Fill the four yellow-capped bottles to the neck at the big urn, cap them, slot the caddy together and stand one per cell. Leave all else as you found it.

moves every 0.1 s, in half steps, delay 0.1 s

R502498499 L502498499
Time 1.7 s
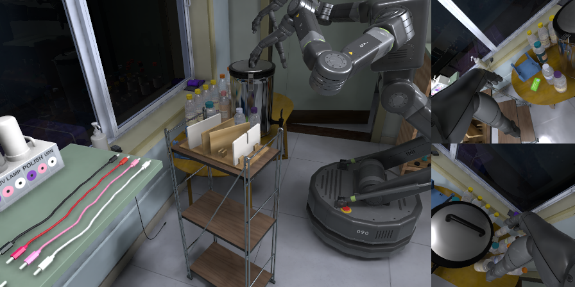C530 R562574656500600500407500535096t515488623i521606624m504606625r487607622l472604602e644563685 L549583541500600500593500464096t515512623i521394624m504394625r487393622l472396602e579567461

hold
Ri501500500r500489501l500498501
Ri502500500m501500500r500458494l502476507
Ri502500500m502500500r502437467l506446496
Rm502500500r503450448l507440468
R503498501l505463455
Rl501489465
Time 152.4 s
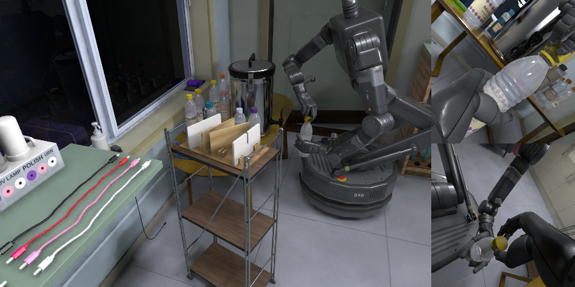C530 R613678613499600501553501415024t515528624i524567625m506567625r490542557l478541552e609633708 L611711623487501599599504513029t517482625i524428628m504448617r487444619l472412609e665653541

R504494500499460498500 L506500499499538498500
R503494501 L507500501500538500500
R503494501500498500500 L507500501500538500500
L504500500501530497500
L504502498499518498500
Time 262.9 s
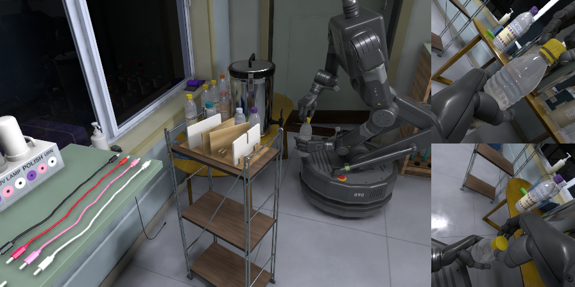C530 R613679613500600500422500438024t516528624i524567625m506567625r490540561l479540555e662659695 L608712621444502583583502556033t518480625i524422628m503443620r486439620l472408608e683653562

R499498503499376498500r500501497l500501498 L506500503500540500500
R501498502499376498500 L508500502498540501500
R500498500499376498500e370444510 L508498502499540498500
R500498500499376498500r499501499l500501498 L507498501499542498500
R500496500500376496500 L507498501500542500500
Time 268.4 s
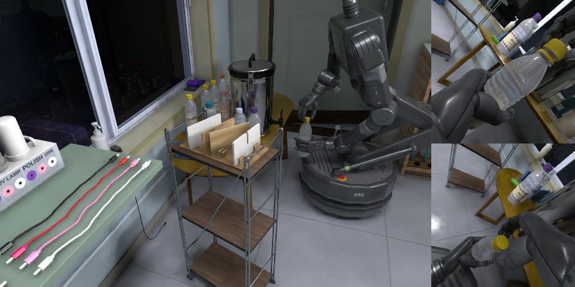C530 R613678613500600500408500461036t515521624i524572626m506572625r490540566l479539559e667660689 L606712620433503575575502567033t518480625i524422628m503443620r486439620l472408608e685652568

hold
hold
L503500501
hold
hold
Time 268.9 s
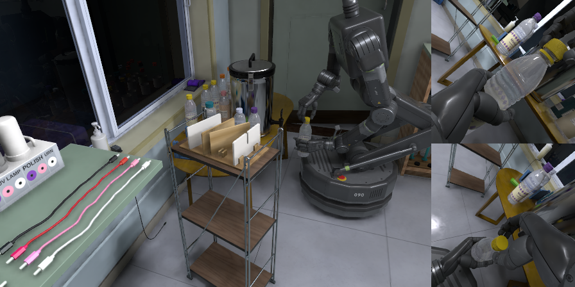C530 R613678613500600500408500461036t515521624i524572626m506572625r490540566l479539559e667660689 L606712620433503575575502566033t518480625i524422628m503443620r486439620l472408608e685652567

L501498502499500503500
hold
hold
hold
Rt500506500i500494500m500495500
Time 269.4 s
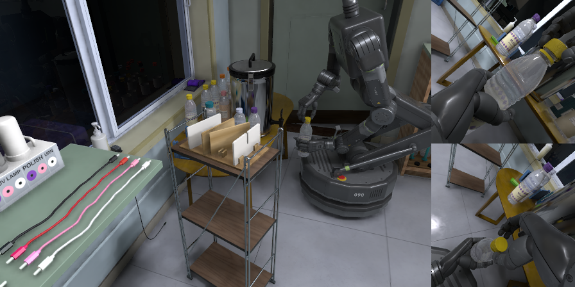C530 R613678613500600500408500461036t515521624i524572626m506572625r490540566l479539559e667660689 L607712620433502575575503566033t518480625i524422628m503443620r486439620l472408608e685652568

Rt500511500m500489500
Rt499507500i500494500
Rt500499500i500494500m500498500
Rt500508498i499496499m500498499
Rt501516495i499495498m500495497r500500497l500500498
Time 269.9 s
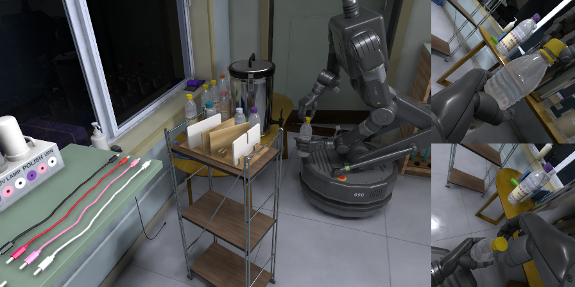C530 R613678613500600500408500461026t515525625i524566626m507566626r490540566l479539559e667660689 L607712620434502575575503566033t518480625i524422628m503443620r486439620l472408608e685652568

R500500500t501520494i499494497m499494497
Rt501515496i499494498m499495498r500500497l501500497
R500496500500492500500t501513497m500494498r500500497 L503500501500508500500
R500492500500476500500r500500497l501501498 L504500503500522500500
R497492499500450500500r500500497l500500498 L504500503500532500500
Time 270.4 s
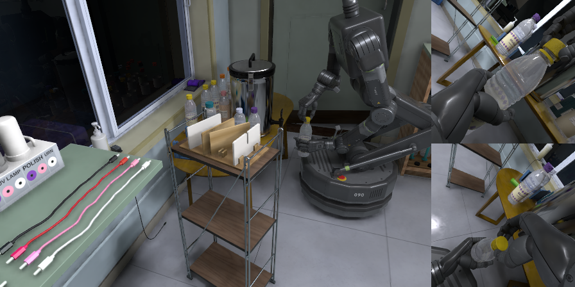C530 R613678613500600500408500460024t515528624i524566625m506566625r490540562l479539556e667660689 L607712620435502576576503565033t518480625i524422628m503443620r486439620l472408608e685652567

R497492499498420501500t500514496i499492498r500500497l500500498 L504500503499536498500
R498494501498398501500t500516496i499491498m500492497l500500498e387474582 L505500502499536498500
R500494500499388498500t501518495r500501497l500501498 L506500503500538500500
R500496500499386498500i499490497m499491496l500501498 L506502503502538499500
R500494500499384498500 L504502503502538499500
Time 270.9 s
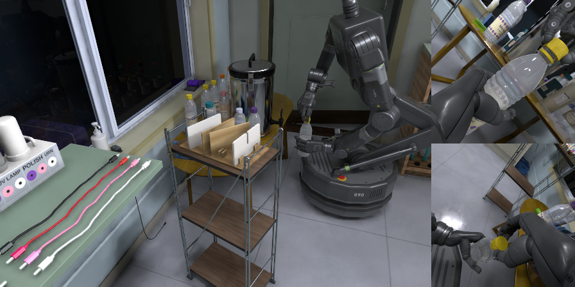C530 R613678613499600501452500412024t516528624i524566626m507566625r491540558l479540553e647655704 L609712622458503591591503542033t519480625i524422628m504443620r486439620l472408608e680653554

R500494500499392498500r499501499l500501499 L507500501500536500500
R500492500498404496500 L507500501500536500500
R500494500498432496500 L507502501500538500500
R500494500497464499500t501519494m500492497r500502499 L507502501500538500500
L507502501500538500500
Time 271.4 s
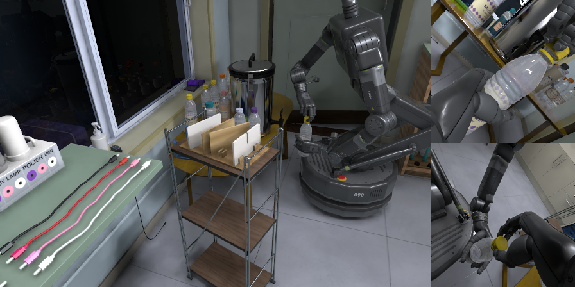C530 R612678613500600501531501405023t516528624i524565625m506566625r490542556l478541551e622644708 L611712623487502599599503513033t519480625i524422628m504443620r487439620l472408608e669653542

L509500500500538500500
L506502499500538500500
Rt501515496i498492498m500493498 L506498499500538500500
Rt501512497i498493498m500494498l500500499 L504498500499530498500
hold
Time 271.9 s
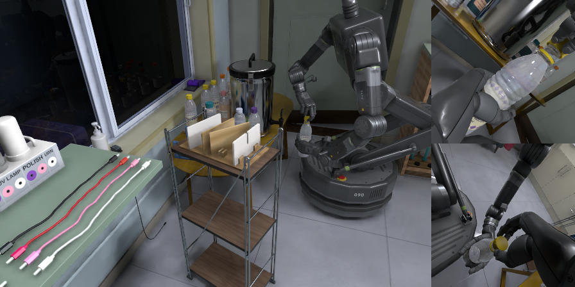C530 R613677613500600500536500407023t515528624i524566625m506566625r490543556l478542551e621643708 L614712622518502598598503482033t518480625i524422628m504443620r486439620l472408608e654652535

Ri499493498
hold
hold
hold
hold
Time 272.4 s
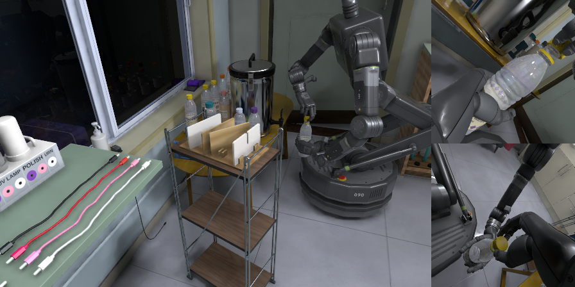C530 R613677613500600500536500407024t515527624i524566625m506566625r490543556l478542550e621643708 L615712622525502597597502475033t518480625i524422628m504443620r486439620l472408608e651652534

R503498501 L503498501
hold
hold
R503498501
hold
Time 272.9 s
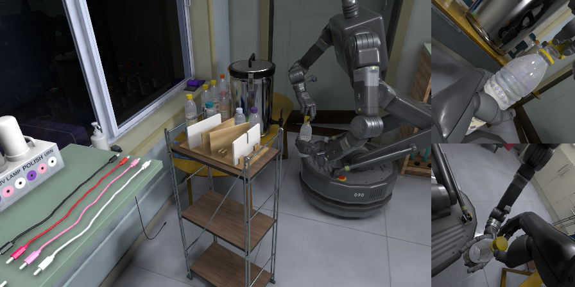C530 R613677613500600500536500407024t515527624i524566625m506566625r490543556l478542550e621643708 L615712622525502597597502475033t518480625i524422628m504443620r486439620l472408608e651652534

hold
R501488502
R499476503501502502500
R494466506500506504500
R487464509499512507500 L498498501
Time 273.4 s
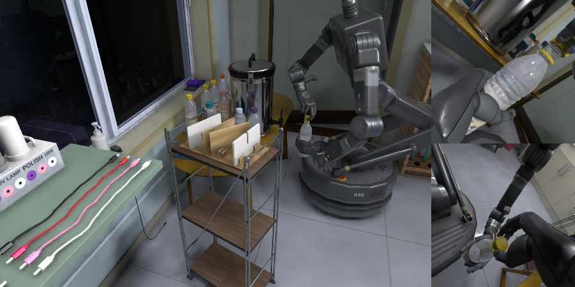C530 R613675613499600500536500407024t515527624i524566625m506566625r490543556l478542550e620643708 L615712622525502597597502475033t518480625i524422628m504443620r486439620l472408608e651652534

R476468515500520513500 L492506502497500495500
R467472520500526518500 L484514504494500489500
R462476522502530521500 L476524506492500484500
R461478525501532522500 L470530507491500480500
R459480526501534522500 L464534510491502478500
